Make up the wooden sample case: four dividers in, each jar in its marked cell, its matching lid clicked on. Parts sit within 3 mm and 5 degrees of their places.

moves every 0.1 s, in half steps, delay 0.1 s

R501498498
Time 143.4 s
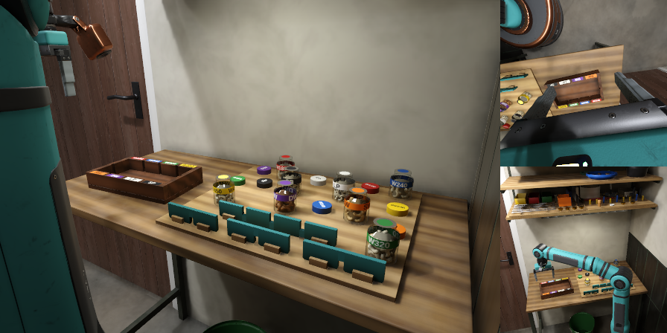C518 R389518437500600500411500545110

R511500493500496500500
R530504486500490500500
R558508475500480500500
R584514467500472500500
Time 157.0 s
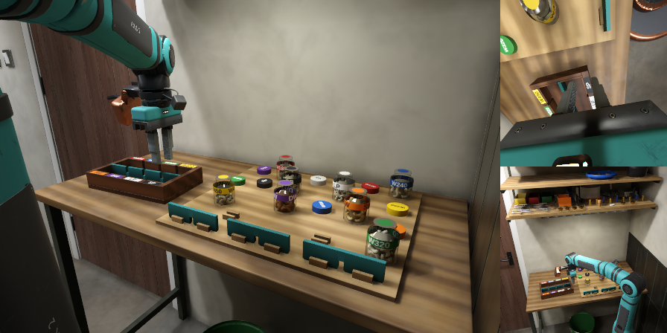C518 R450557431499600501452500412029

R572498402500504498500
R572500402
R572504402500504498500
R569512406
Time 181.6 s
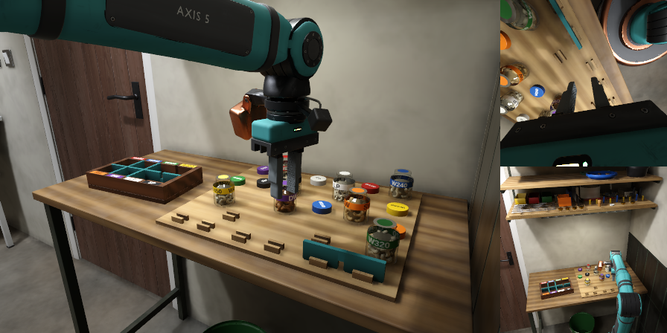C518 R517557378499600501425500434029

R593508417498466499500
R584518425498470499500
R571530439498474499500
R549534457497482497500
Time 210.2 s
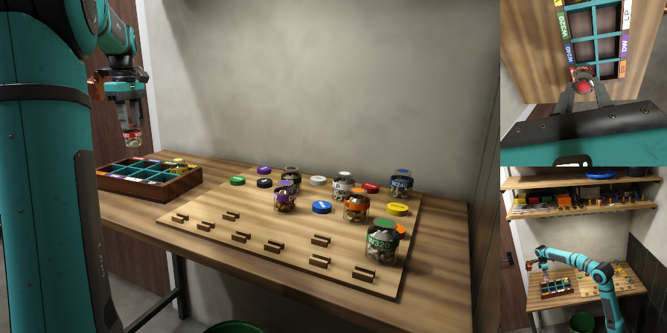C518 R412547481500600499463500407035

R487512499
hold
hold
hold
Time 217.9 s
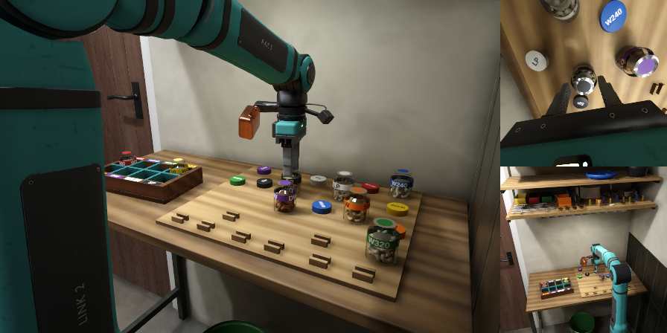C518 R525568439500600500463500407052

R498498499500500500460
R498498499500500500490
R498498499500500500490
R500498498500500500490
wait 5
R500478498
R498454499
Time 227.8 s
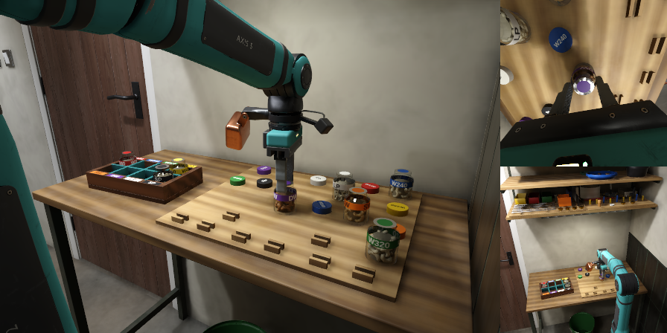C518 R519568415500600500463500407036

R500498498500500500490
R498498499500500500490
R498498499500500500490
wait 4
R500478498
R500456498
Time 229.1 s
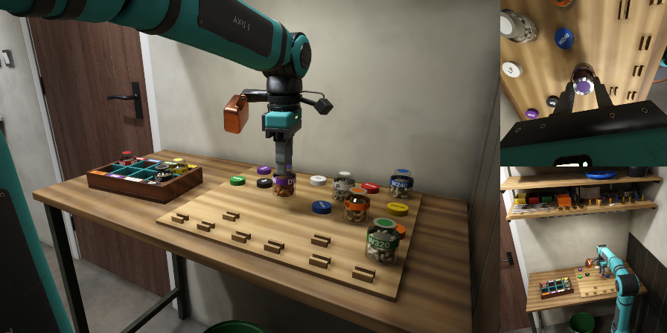C518 R518556416500600500463500407035

R402452543
R390474548
R384490547
R382496548
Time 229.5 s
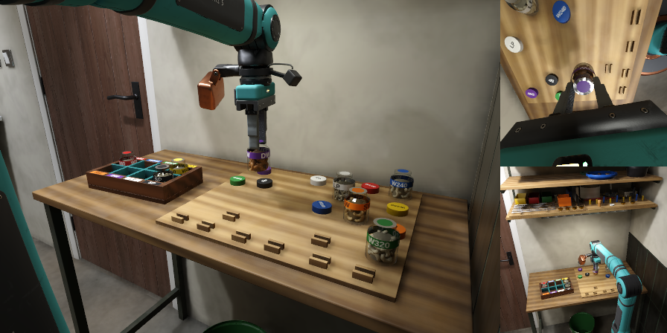C518 R502546423501600500463500407035

R382498548
R385498549
R385498549
R385500549
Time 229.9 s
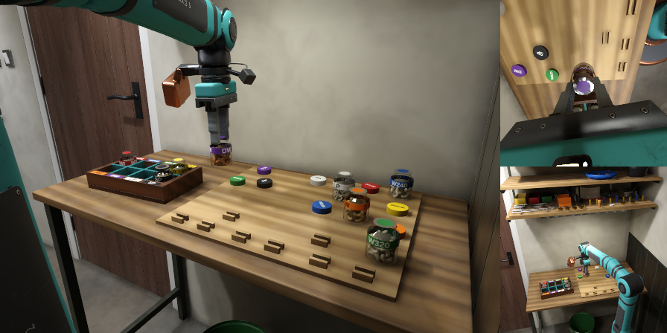C518 R480545432501600500463500407035

R383500550
R383500550
R383498550
R385500549
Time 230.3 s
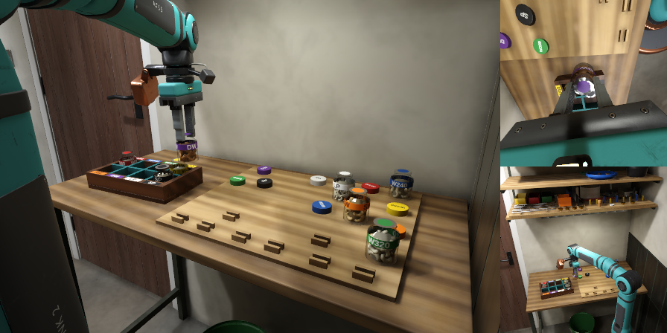C518 R459545441501600500463500407035

R384500547
R384500547
R384500547
R388502548
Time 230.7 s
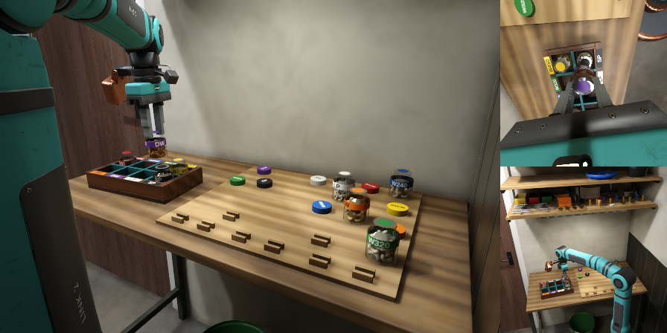C518 R437545450501600500463500407035

R400506544
R416514535
R444518522
R470518512
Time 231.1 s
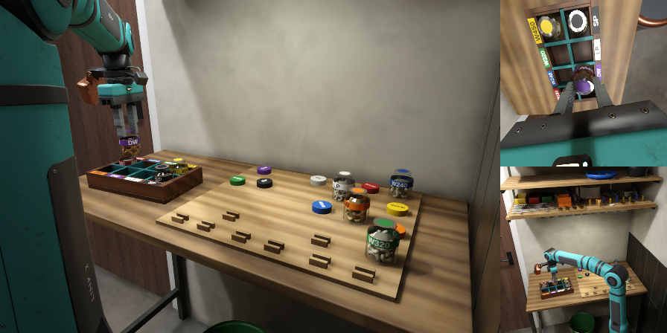C518 R418547459501600500463500407035

R488512503
hold
hold
hold
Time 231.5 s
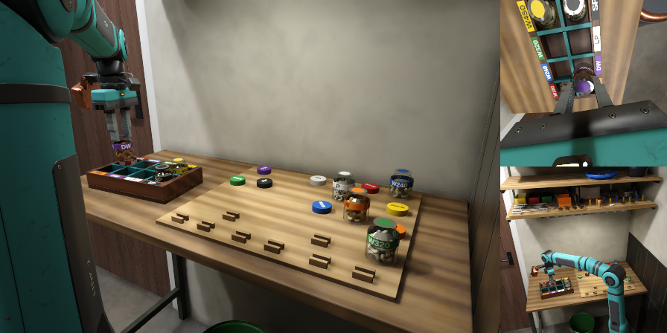C518 R414550461500600500463500407035

hold
hold
R503496497
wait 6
R501510498
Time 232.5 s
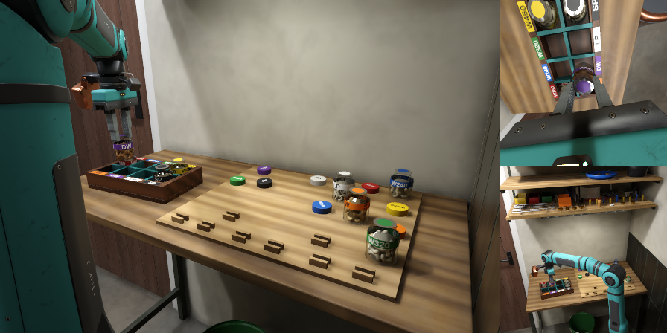C518 R415549461500600500463500407035

R501528498
R501550498
R501564498
R501566496
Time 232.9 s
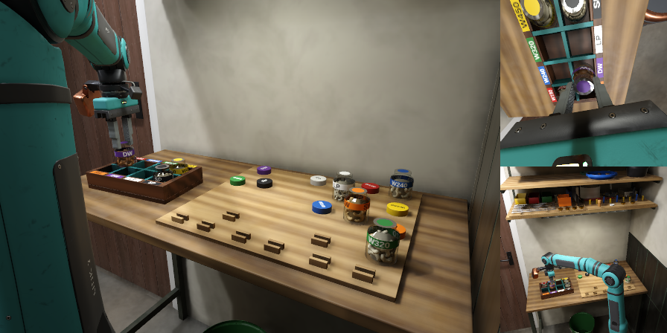C518 R415556461500600500463500407035

R501558498
R501540496
R501524498500500502518
R500510498
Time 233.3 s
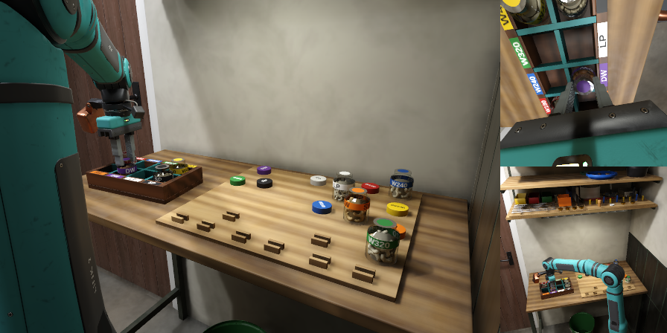C518 R415567460500600500463500407036

hold
hold
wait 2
R501478498
R505458497
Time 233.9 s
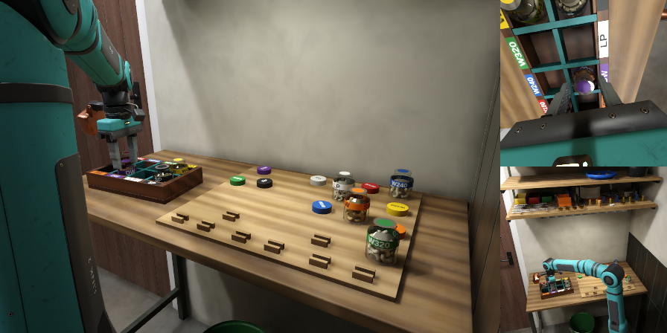C518 R415568461500600500463500407053

R525438492
R552436485
R583448479
R605468474
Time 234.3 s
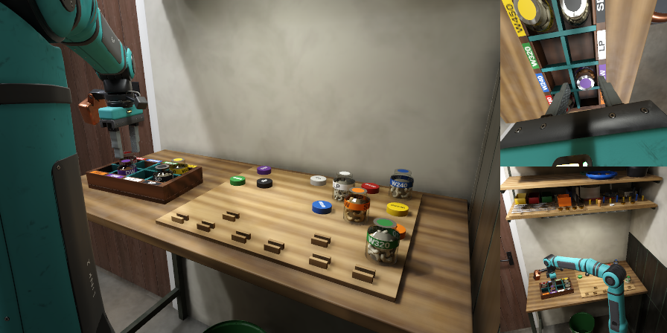C518 R419559460499600500463500407053

R618486470
R622494469500500498500
R624498469
R624498469
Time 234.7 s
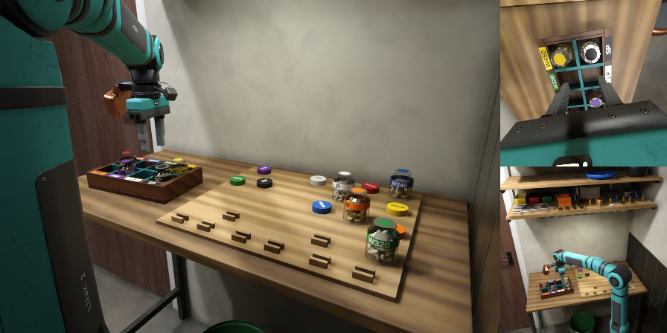C518 R439555455499600500463500407053

R624498469
R624500469
R624500469
R624498469
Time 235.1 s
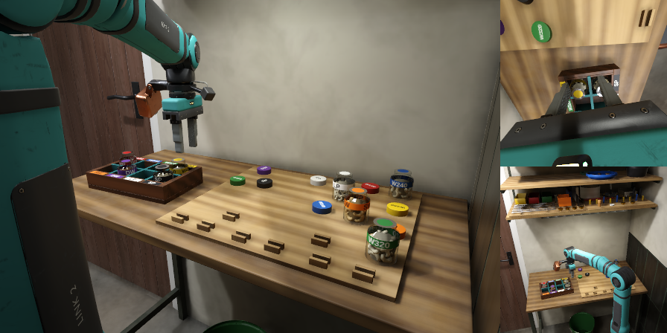C518 R462555450499600500463500407053

R624498469
R624498469
R624500469
R622500469
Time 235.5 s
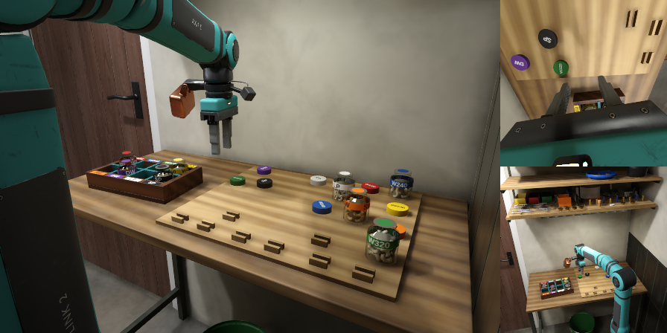C518 R485555444499600500463500407053

R622500469
R623498471
R625498471
R624498469
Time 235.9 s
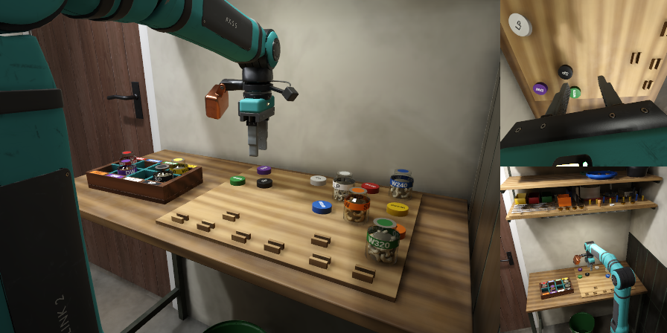C518 R508555439499600500463500407053

R624500469
R622500469
R623502471
R619502472
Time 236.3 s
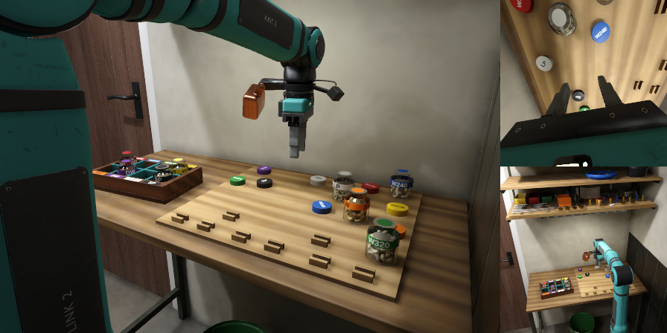C518 R531555434499600500463500407053

R607508475
R589514478
R558518485
R531520490
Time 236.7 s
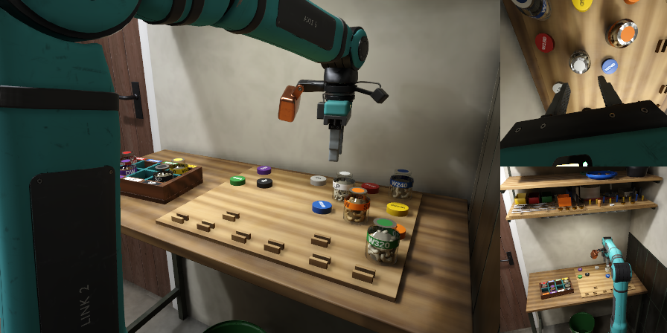C518 R551556429499600500463500407053

hold
hold
R500498500
hold
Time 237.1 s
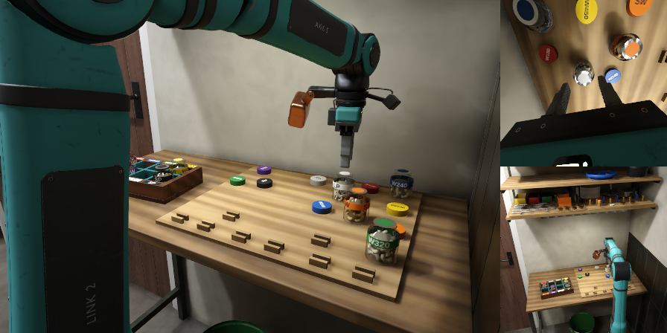C518 R555559428500600500463500407053

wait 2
R498498499
R496498499
hold
R496498499
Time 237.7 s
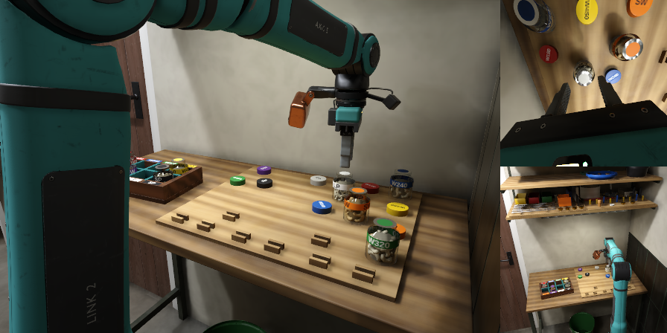C518 R555559428500600500463500407053

hold
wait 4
R498510499
R498522499
R498534499
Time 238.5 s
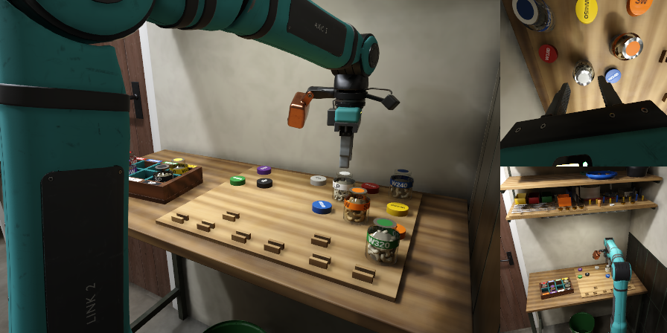C518 R555560428500600500463500407053

R498536500
R498530500
R498522499
hold
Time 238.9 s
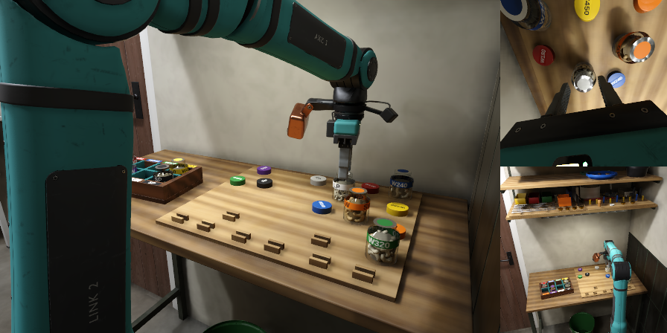C518 R555567428500600500463500407053

hold
hold
R498498499500500500460
R498498499500500500460
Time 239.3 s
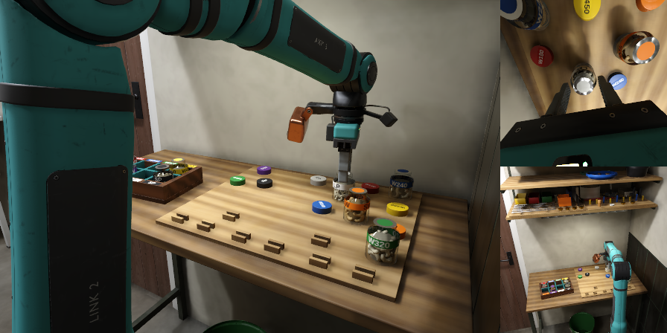C518 R555568428500600500463500407053

R498498499500500500460
R498498500500500500490
R498498500500500500490
R500498498500500500490
R500498498
hold
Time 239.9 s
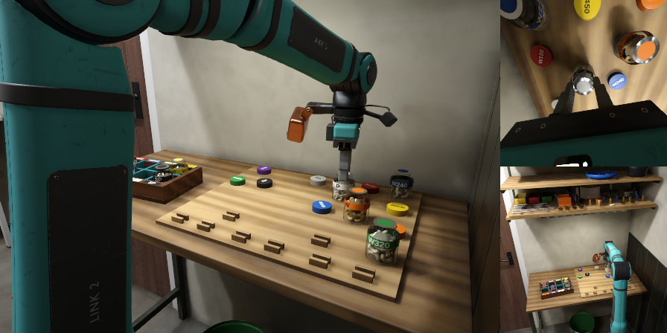C518 R555568428500600500463500407035

hold
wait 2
R498478499
R496454499
R492420500
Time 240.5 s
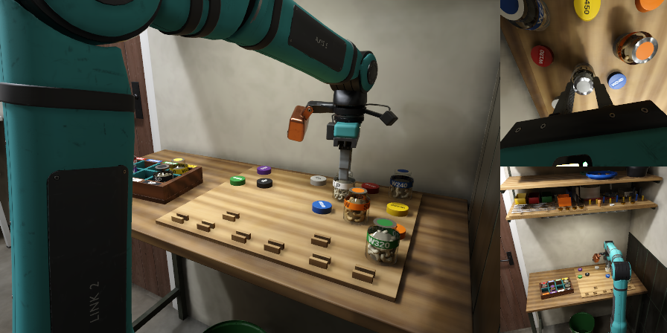C518 R555566428500600500463500407035

R480400503
R449404509
R416424517
R390452521
